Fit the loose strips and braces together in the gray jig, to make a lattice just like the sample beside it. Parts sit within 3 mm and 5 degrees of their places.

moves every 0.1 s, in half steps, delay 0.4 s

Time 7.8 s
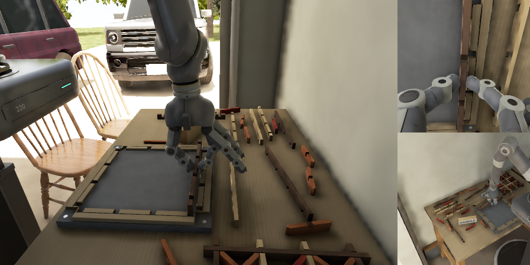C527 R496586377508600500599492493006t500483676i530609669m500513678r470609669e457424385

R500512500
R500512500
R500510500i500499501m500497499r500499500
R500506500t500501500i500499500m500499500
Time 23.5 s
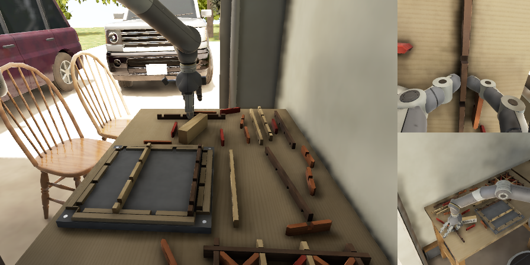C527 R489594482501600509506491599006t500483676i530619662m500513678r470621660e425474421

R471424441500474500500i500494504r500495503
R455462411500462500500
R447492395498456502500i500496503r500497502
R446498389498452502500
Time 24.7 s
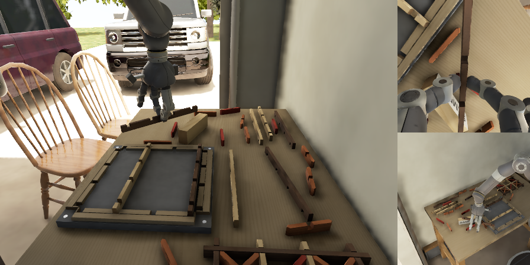C527 R466577436496600508439491579006t500484676i530608669m500513678r470608669e421433393

R444500389498452502500
R444500389498452502500e484476442
R447512397498456500500e490484453
R455530411498462500500e509500465
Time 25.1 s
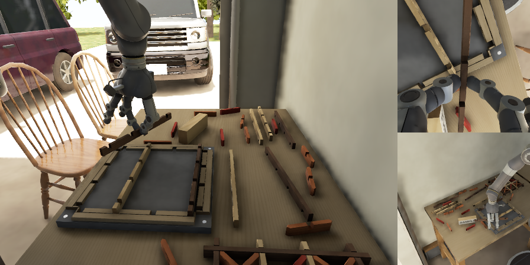C527 R453577411494600505414492550006t500484676i530608669m500513678r470608669e419424377

R469538439500472502500e523514485
R486540470e528522504
R496528493498498500500e521520512
R500512500
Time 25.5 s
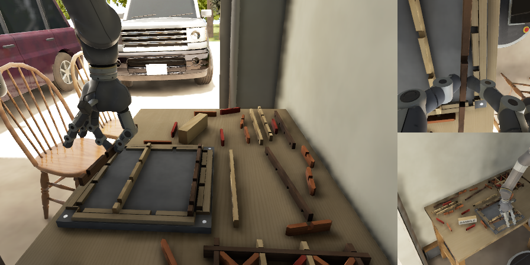C527 R442578390492600502402492520006t500484676i530608669m500513678r470608669e417418364

hold
hold
R500502500
R500504500
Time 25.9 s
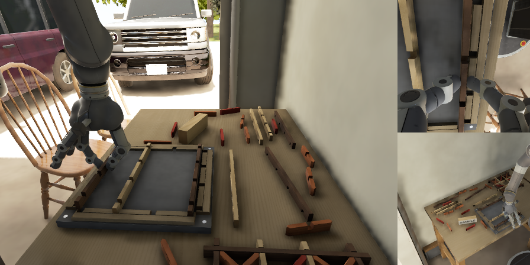C527 R438586381491600501401491507006t500484676i530608669m500513678r470608669e422422363

R500508500500500498500
R500510500
R500510498
R500510500t500503499m500496499
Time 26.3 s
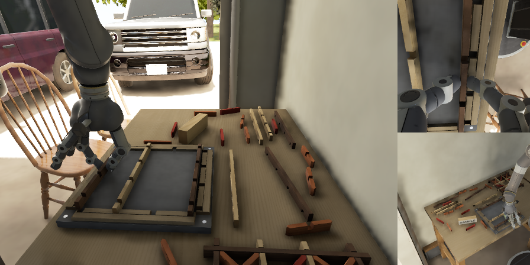C527 R438587381491600501401491508006t500484676i530608669m500513678r470608669e422423363

R500506500t500501500m500499500
R500502500t500499500m500501500
Rt500498500m500502500
Rt500496500m500504500
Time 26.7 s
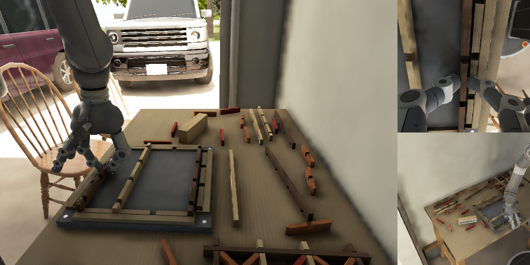C527 R438589381492600501401492508006t500484676i530608669m500513678r470608669e423424365

Rt500495500m500505500
Ri500508495m500506500r500508495
Rt500498500i500512491m500506501r500512492
Ri500511491r500512491
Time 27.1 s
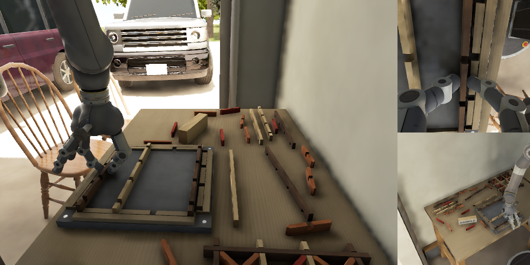C527 R438589381492600501401492508009t500482676i530608669m500514678r470608669e424425365

R500492500i500505496m500503500r500508493
R500478500i500507494r500504496
R500452500i500507493m500499500r500505496
R498422498i500505496
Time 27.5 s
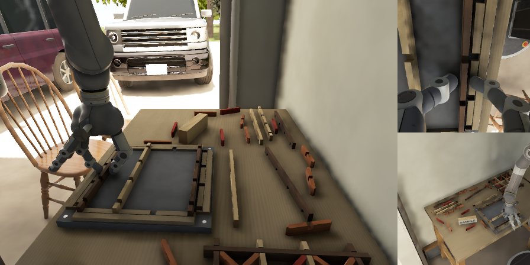C527 R438589381492600501401492508018t500478676i530617664m500519678r470618663e424425365

R498408498i500505496m500498500
R500412500r500504496
R500430500
R500454500r500503497
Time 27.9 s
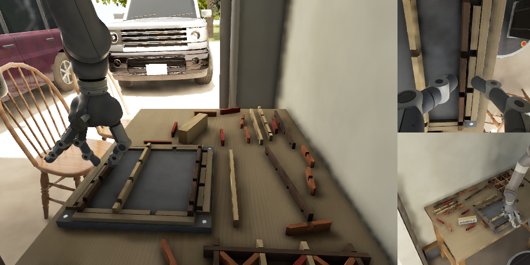C527 R438581381492600501401492508020t500478676i530620661m500521678r470620661e419421362

R500476500r500504496
Rr500503497
hold
hold
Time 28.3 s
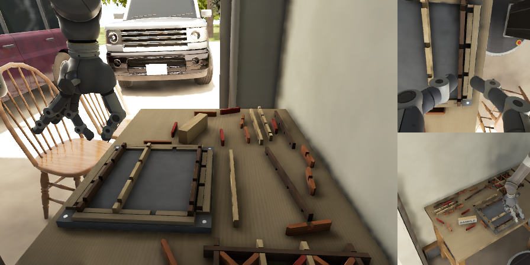C527 R438564381493600501401493508018t500478676i530624657m500520678r470622660e402409356

hold
Rr500503497 B500500502
B499500508
B499500518
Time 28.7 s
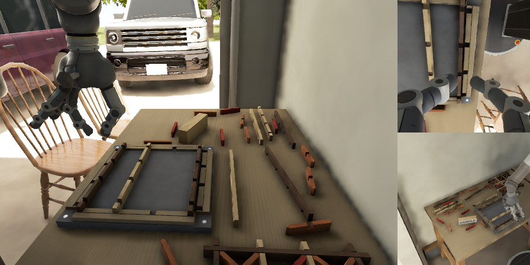C527 R438562381492600501401492508018t500478676i530625657m500520678r470621661e399408355

Rr500503497 B498500528
R500500502 B498500536
Rr500503497 B497500544
Rr500506494 B497500551
R498500500 B496500558
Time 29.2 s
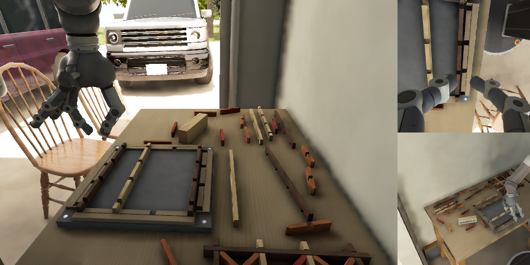C527 R437562384492600501400492505018t500478676i530625657m500520678r470619662e399408356

B495500564
B495500569
R498498500 B495500573
Rr500506495 B495500576
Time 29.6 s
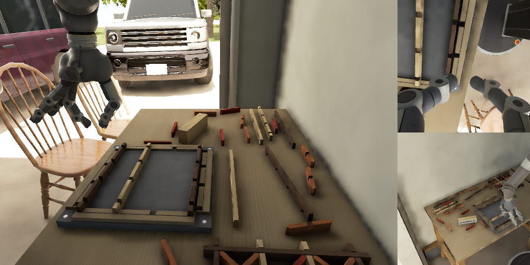C527 R431562396492600500401492492018t500478676i530625657m500520678r470618663e397408364

R500500500r500503497 B495500579
Rr500504497 B495500580
R500500500r500503497 B494500579
B494500578
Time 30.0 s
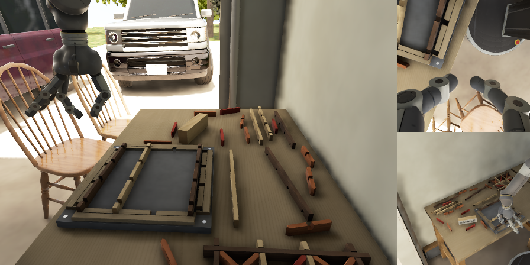C527 R417562413492600498405492471018t500478676i530625657m500520678r470619662e392408374

B495500576
B495500573
B495500569
B496500563
